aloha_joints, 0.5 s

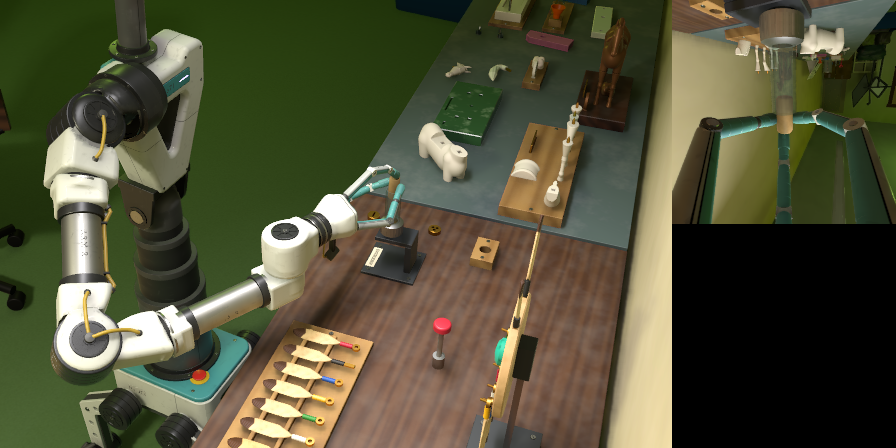R joints 49 51 -70 119 -34 9 32, 505 105 208, 28 96 -3, -81 25 52, 17, tips 0 -15 199, 15 9 199, -11 6 198. Torso joints 279. Base. Camera 975 -1086 1088, -35 71 -61, 89 45 0
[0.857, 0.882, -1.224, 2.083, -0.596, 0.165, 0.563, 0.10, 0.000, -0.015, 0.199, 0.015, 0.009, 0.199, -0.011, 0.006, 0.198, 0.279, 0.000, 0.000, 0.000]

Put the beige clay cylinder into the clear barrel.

[0.875, 0.896, -1.263, 2.122, -0.616, 0.075, 0.586, 0.12, 0.000, -0.017, 0.199, 0.016, 0.009, 0.199, -0.012, 0.007, 0.199, 0.279, 0.000, 0.000, 0.000]
